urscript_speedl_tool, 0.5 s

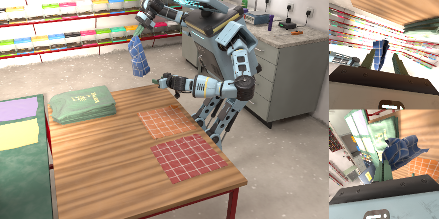R -175 517 1743, -58 72 -37, 67 69 28, 3. L -48 718 1560, -57 25 79, -81 0 -59, 49. Base. Camera 1693, -1 50 86, 100 2 0

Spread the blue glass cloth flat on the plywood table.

speedl(in_tool([-0.011, -0.073, -0.071, 0.06, 0.01, 0.03]), a=5) # right
rq_move(255) # right
speedl(in_tool([0.000, 0.000, 0.000, 0.00, 0.00, 0.00]), a=5) # left
rq_move(142) # left
set_base([0.000, 0.000, 0.000])
